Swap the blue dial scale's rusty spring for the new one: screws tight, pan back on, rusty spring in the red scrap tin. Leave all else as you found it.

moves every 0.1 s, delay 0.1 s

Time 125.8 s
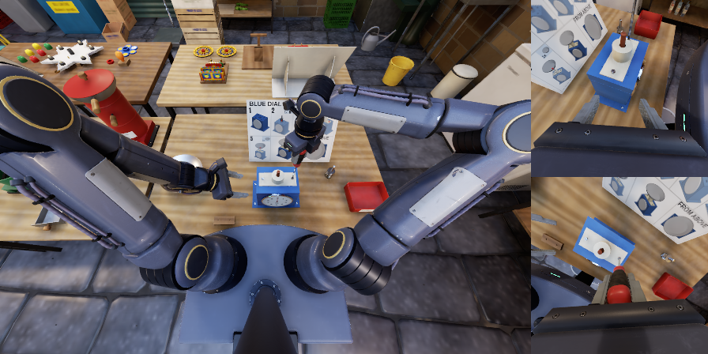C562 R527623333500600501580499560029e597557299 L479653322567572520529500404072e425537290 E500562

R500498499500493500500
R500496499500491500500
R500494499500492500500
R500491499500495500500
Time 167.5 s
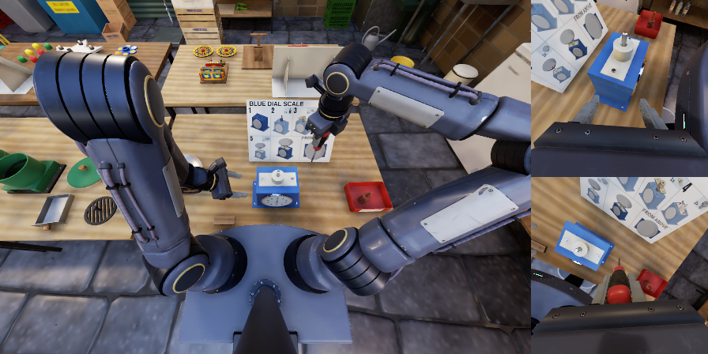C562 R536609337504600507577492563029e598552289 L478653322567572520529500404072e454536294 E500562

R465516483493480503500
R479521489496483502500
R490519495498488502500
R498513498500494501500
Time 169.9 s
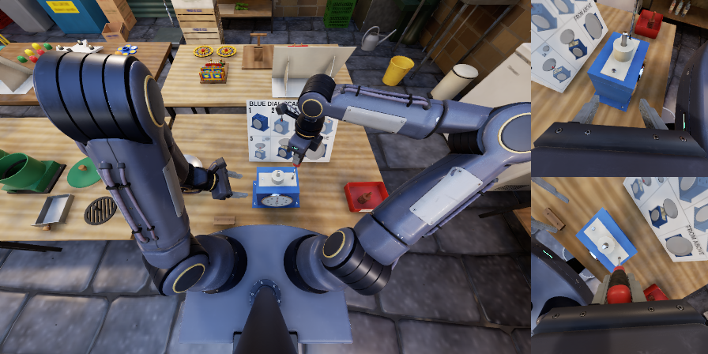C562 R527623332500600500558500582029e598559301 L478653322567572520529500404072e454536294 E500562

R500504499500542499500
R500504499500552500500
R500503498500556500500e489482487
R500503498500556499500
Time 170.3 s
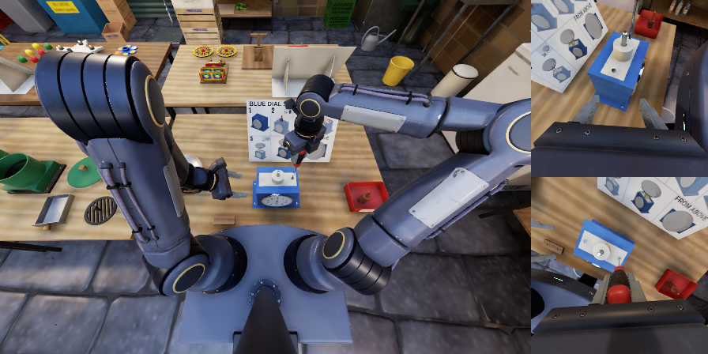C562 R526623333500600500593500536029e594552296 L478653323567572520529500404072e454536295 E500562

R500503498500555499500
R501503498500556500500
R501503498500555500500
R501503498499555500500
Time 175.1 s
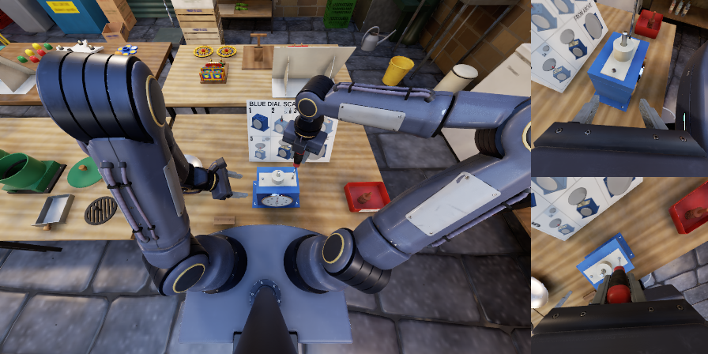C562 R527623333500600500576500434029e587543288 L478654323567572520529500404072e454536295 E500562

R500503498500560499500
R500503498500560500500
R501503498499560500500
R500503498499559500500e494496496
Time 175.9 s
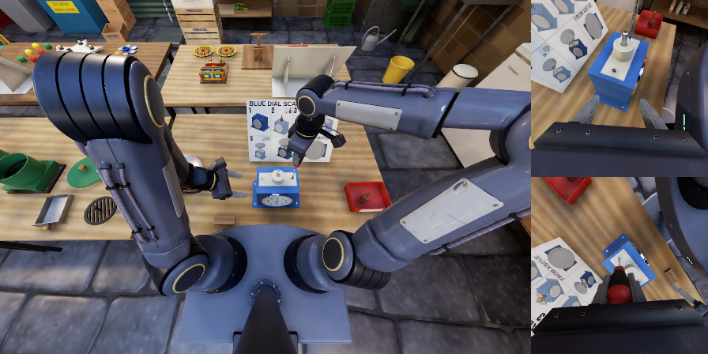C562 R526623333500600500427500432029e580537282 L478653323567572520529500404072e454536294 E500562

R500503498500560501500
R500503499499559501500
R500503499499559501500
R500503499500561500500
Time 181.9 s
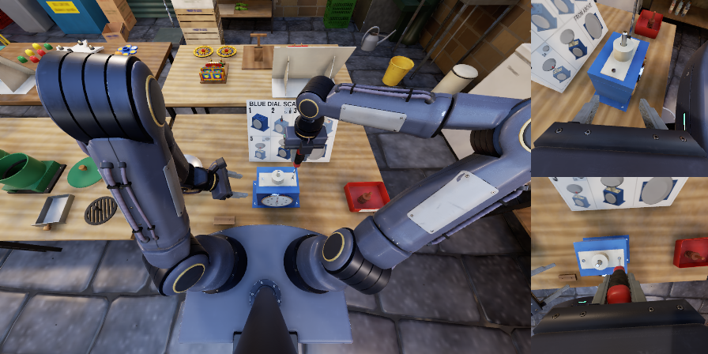C562 R526623333500600500600500492029e591547292 L478654323567572520529500404072e454536295 E500562

R500503499500561500500
R500503498500559500500
R500503498500560500500
R500503498500560500500e492494494
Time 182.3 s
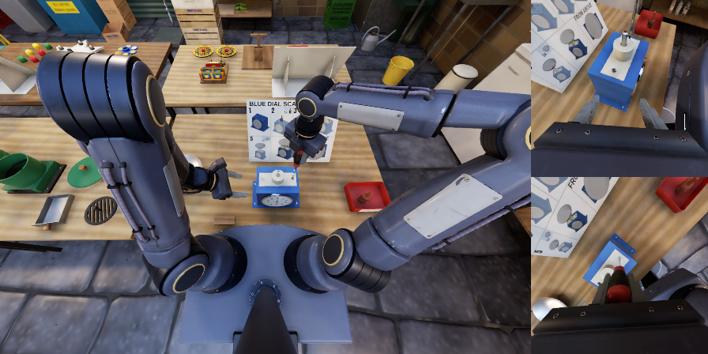C562 R526623333500600500561500421029e586542287 L478654323567572520529500404072e454536295 E500562

R500503499499560500500
R501503499499560500500
R500503498500561500500
R500503498500561500500
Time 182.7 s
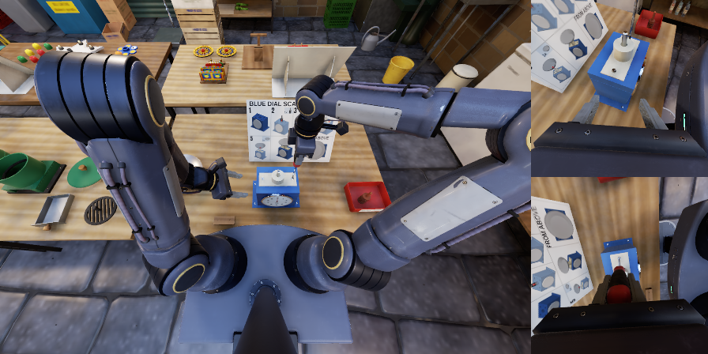C562 R526623333500600500471500404029e581538284 L478653323567572520529500404072e454536295 E500562

R500503498500560500500
R500503499499560500500
R500503498500559500500
R500503498500560500500
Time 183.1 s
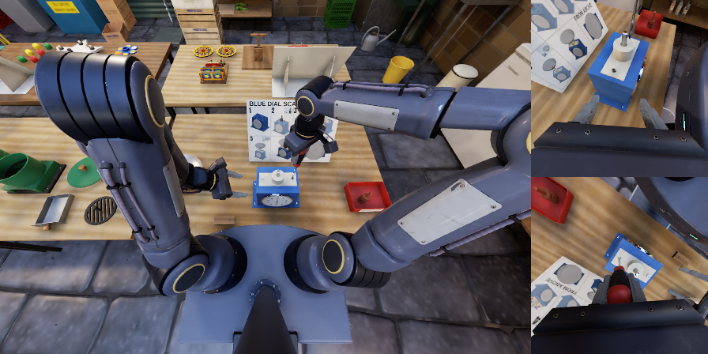C562 R526623333500600500409500458029e578536281 L478653323567572520529500404072e454536295 E500562

R501503498500559501500
R501503498500560501500
R500503498500559500500e497499499
R500503499500561500500
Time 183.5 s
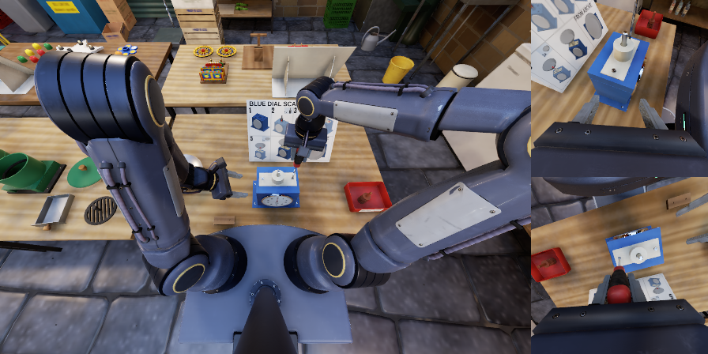C562 R526623333500600501408500538029e576535279 L478653323567572520529500404072e454536295 E500562

R500503499499561501500
R500503499500561501500
R500503498500559500500
R500503498500560500500
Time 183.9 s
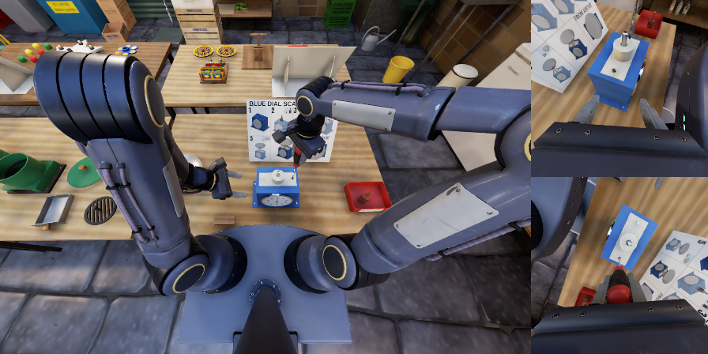C562 R527623333500600500467500594029e574534278 L478653323567572520529500404072e454536294 E500562

R500503499500560500500
R500503499500559500500
R500503499500556500500
R501503498501537500500
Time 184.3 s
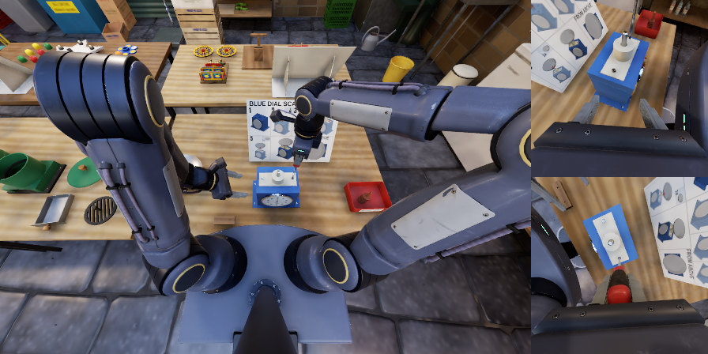C562 R526623333500600500539500592029e572533278 L478653323567572520529500404072e454536294 E500562

hold
R501503499500503500500
hold
R500503499
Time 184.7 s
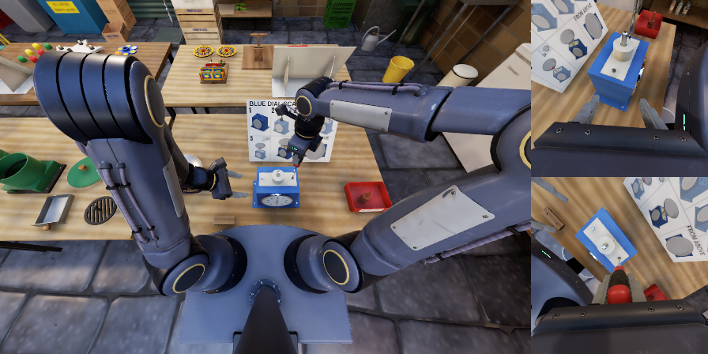C562 R527623333500600500558500582029e571533277 L478653323567572520529500404072e454536294 E500562

R500502498
R500498498
R500494499500497500500
R500493499500477500500
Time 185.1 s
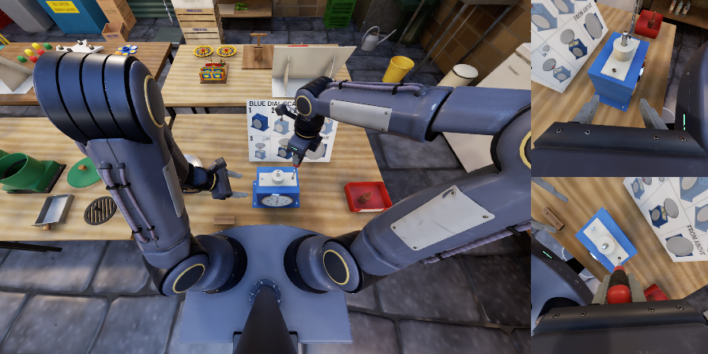C562 R526623332500600500558500582029e571533277 L478653323567572520529500404072e454536294 E500562

R500496499500456500500
R500499499500444500500
R500500499500442500500e507502504
R500499499500441501500
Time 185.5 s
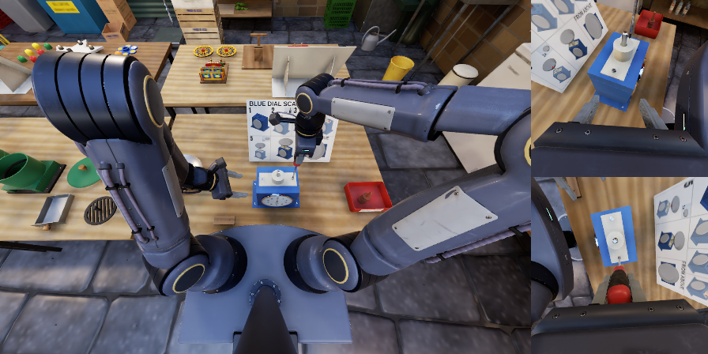C562 R526622333500600500489500599029e573533277 L478653322567572520529500404072e454536294 E500562

R500500499500442500500
R500500499500442500500
R500500498500441500500
R500499498500442500500
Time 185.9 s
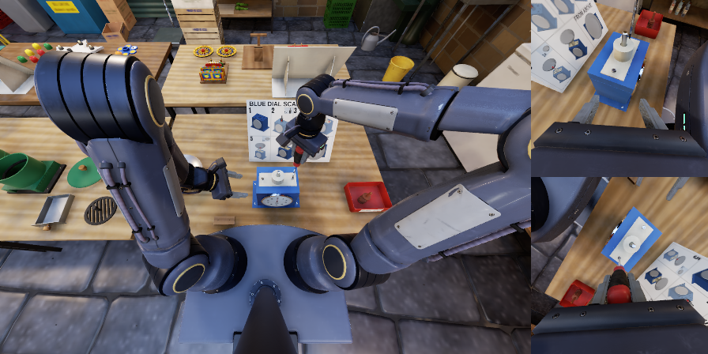C562 R527622333499600500419499559029e575534278 L478653322567572520529500404072e454536294 E500562

R500499499500441500500
R500499499500442500500
R500499499500441500500e507505506
R499499499500441500500
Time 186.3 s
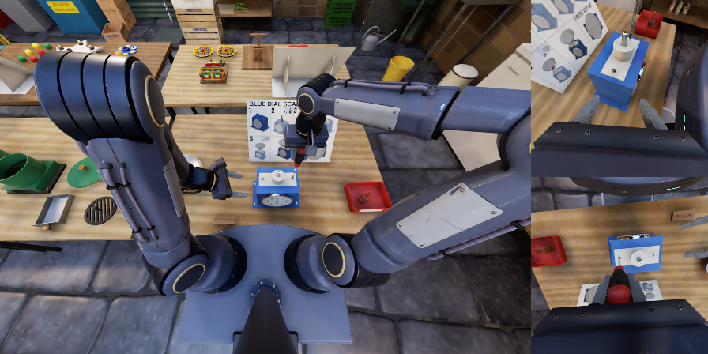C562 R527622332499600500401499489029e577535279 L478653322567572520529500404072e454536294 E500562

R500500499500442500500
R500500499500442500500
R500500498500442500500
R500499499500441500500
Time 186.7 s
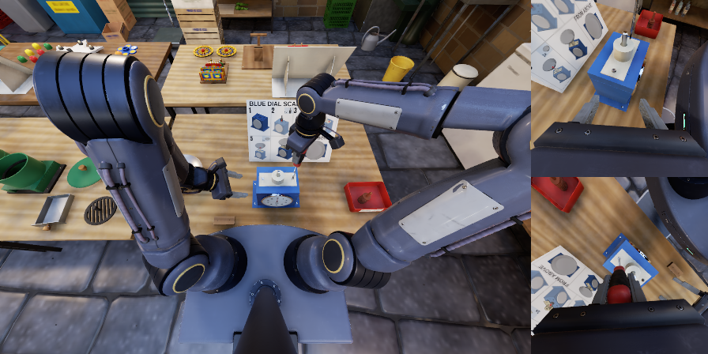C562 R527622332500600499441499419029e579537281 L478653322567572520529500404072e454536294 E500562

R500499499501441500500
R500499499501441500500e509507508
R500500499500441500500
R500500499500441500500
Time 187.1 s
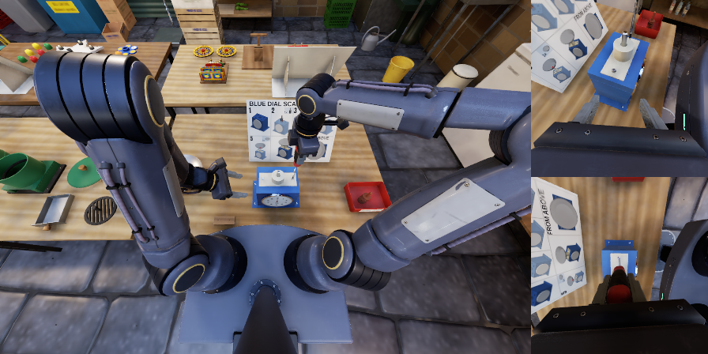C562 R527622332500600499532499405029e583540285 L478653322567572520529500404072e454536295 E500562

R500499499500442500500
R500499498500441500500
R500499499500442500500
R499500499500442500500e512513512
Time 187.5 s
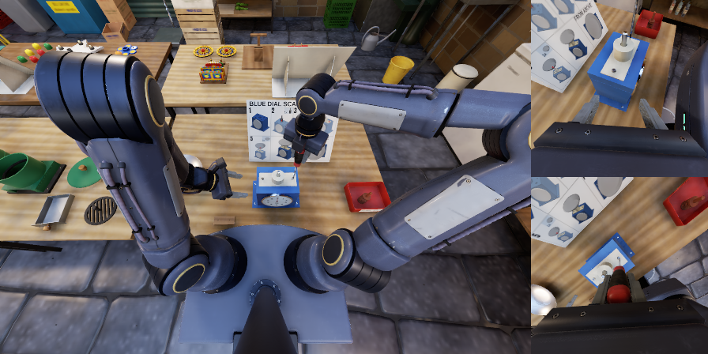C562 R527622332501600500587499451029e586542287 L478653322567572520529500404072e454536294 E500562

R500500499500442500500
R500500499500440500500
R500499499500441500500
R499499499500441500500
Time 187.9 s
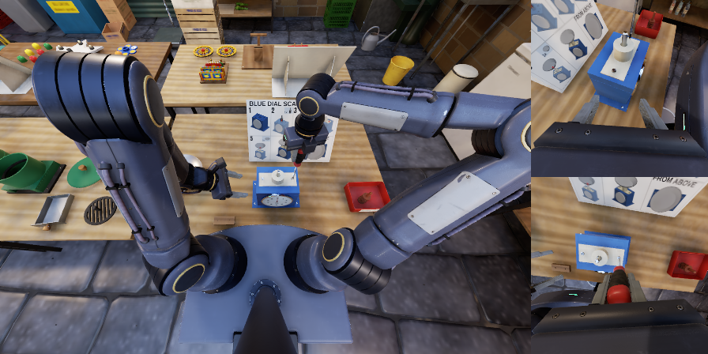C562 R527622332501600500591499542029e592549293 L478653322567572520529500404072e454536294 E500562

R499500499500446500500e516525521
R500501499500464500500e514525520
R500503499
R500504499500498500500e503507506
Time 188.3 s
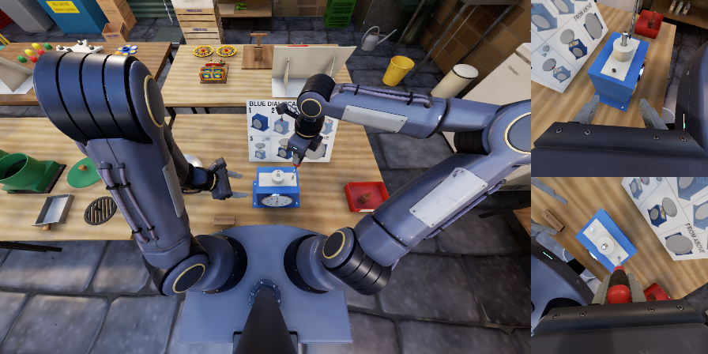C562 R527623332500600500558500581029e597557299 L478653322567572520529500404072e454536294 E500562

R499504499500504500500
R500503499500523500500
R500502499500545500500
R500503499500557500500
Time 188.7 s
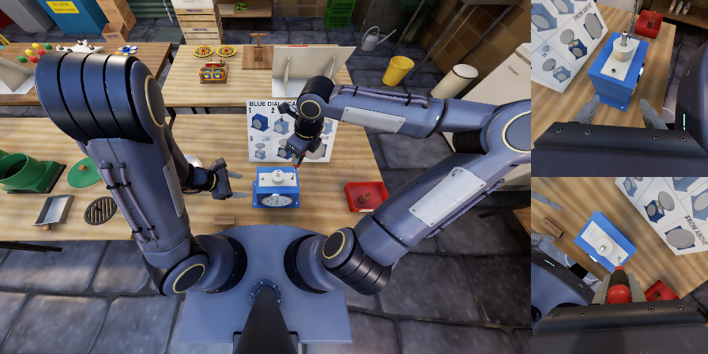C562 R526623333500600500580500560029e595554297 L478653322567572520529500404072e454536295 E500562

R500503499500560500500
R500503499500559499500
R500503499500560499500
R500503498500561500500
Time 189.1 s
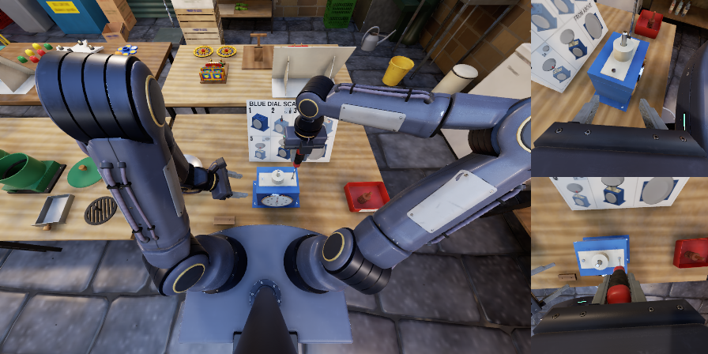C562 R526623333500600500598499482029e590546291 L478653323567572520529500404072e454536295 E500562

R501503498500561500500
R501503498500559500500
R500503498500560499500
R500503498500560499500
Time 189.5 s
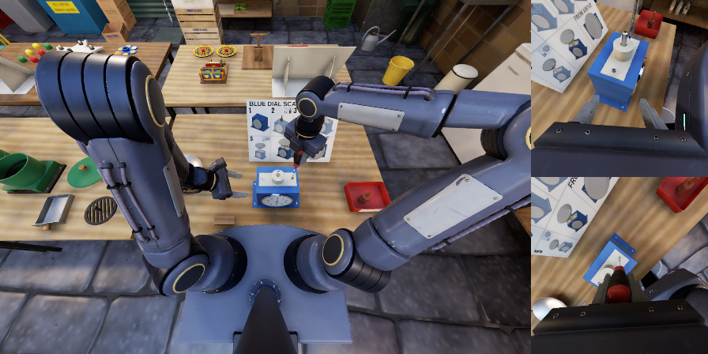C562 R526623333500600500552500415029e585541286 L478653323567572520529500404072e454536295 E500562

R501503498499560500500
R501503499499560500500
R501503498499560500500
R500503498500560500500e494496497
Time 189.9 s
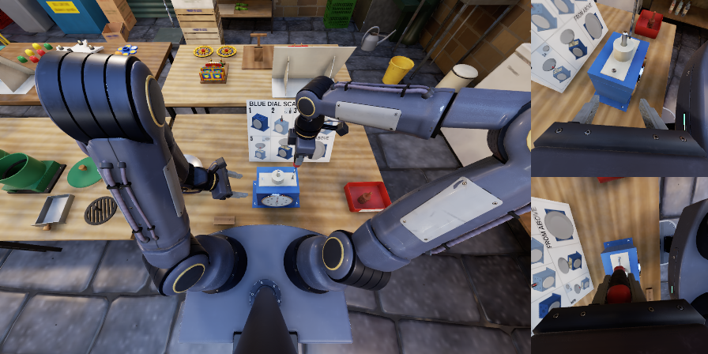C562 R526623333500600500471500404029e581538283 L478653323567572520529500404072e454536295 E500562

R500503498500560500500
R500503498499560500500
R500503498499559500500
R500503498499560500500
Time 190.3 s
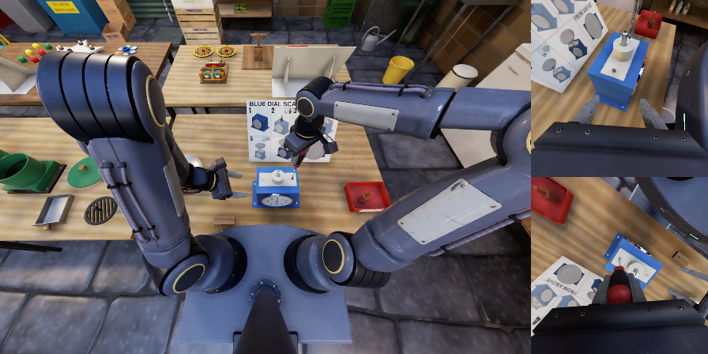C562 R526624333500600500415500448029e579537282 L478654323567572520529500404072e454536295 E500562

R500503498500561501500
R500503498500559501500
R500503498500560501500
R500503499499560501500
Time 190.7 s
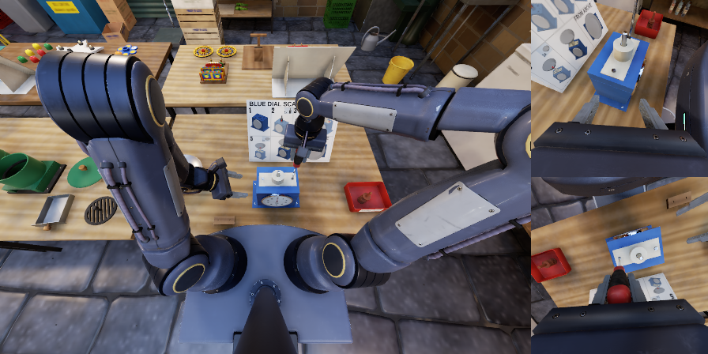C562 R527624333500600501408500539029e575535279 L478654323567572520529500404072e454536295 E500562

R500503499500560501500
R500503498500561500500
R500503498500559500500e498500499
R500503499500560501500
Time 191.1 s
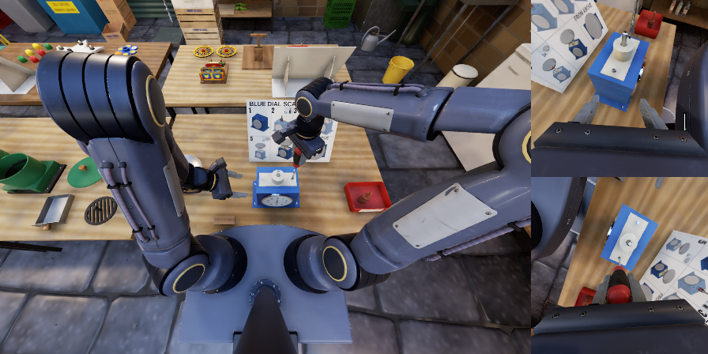C562 R526624333500600501467500594029e574534278 L478653323567572520529500404072e454536295 E500562

R500503499500560501500
R500503499500560500500
R500503499500556500500
R500503499500537500500
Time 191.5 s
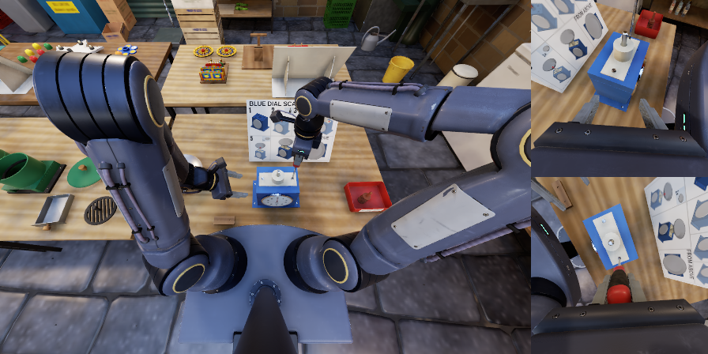C562 R527623333500600500547500589029e572533278 L478653323567572520529500404072e454536294 E500562

R500503498501516500500
hold
hold
R501498499
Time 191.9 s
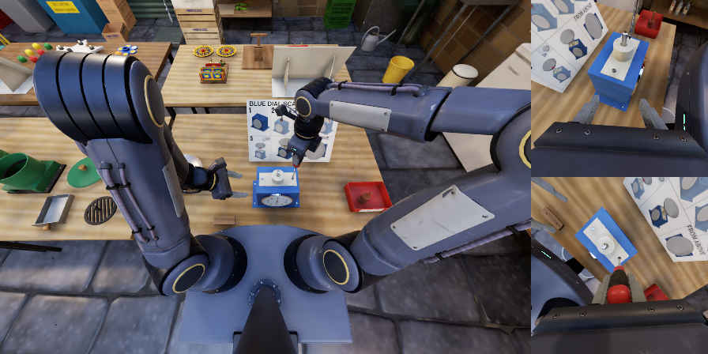C562 R526623333501600501558499581029e572533277 L478653323567572520529500404072e454536295 E500562

R501494499500497500500
R500493499500477500500
R499496499500456500500
R500499499500444500500
